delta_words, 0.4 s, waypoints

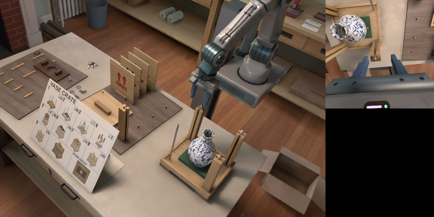R 253 792 888, -2 100 0, -77 -1 64, 56. Base. Camera 1095, 9 70 71, 99 -13 0

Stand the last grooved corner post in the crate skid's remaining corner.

R left 154 up 14 near 3 tipnear 4 cw 1 tipleft 3 open 5 B500500500
